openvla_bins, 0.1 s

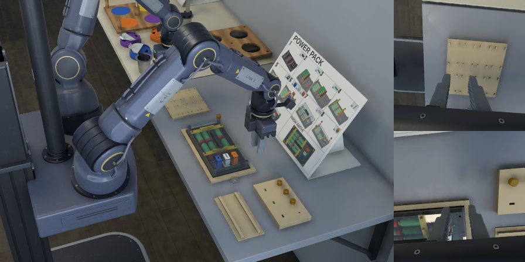R 184 46 1675, -2 78 63, 36 59 -72, 28. L -88 -192 1918, -2 78 63, 93 -21 29, 28. Base. Camera 1169, 2 -78 -63

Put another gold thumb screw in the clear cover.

138 141 114 128 128 128 64 128 128 128 128 128 128 64 128 128 128
